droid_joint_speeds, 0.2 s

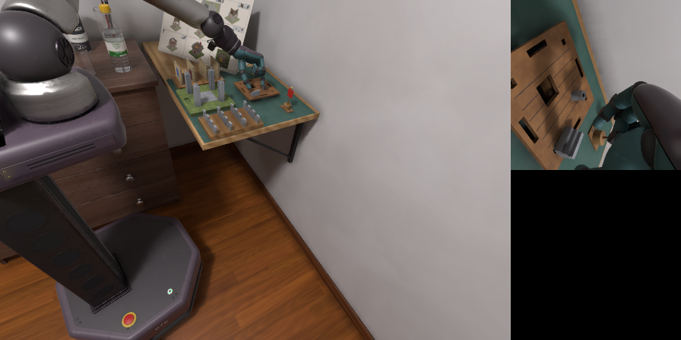R joints -57 72 -59 88 21 20 10, 641 59 854, -3 -57 -82, 100 -6 0, 29, tips 15 16 125, 15 77 125, 6 44 74, -10 40 66, -22 39 60. Torso joints 678. Base. Camera 68 -573 1293, 48 49 -73, 77 -63 9

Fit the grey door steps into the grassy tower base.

[0.02, 0.01, 0.03, 0.01, 0.00, -0.05, -0.01, 0.71, 0.001, 0.013, 0.000, 0.000, -0.015, 0.000, 0.000, 0.000, 0.000, 0.000, 0.000, 0.000, 0.000, 0.000, 0.000, 0.000, 0.000, 0.000, 0.00]
